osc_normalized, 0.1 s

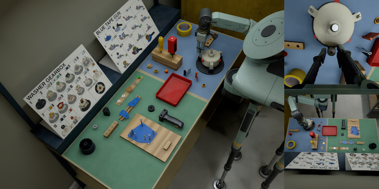R 530 -213 105, 0 1 -100, -9 100 0, 32. Base. Camera 40 950 1343, 40 -45 -80, -82 -56 -10

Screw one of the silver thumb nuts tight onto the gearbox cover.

[0.000, 0.000, 0.000, 0.002, -0.002, -0.338, 0.73, 0.000, 0.000, 0.000]
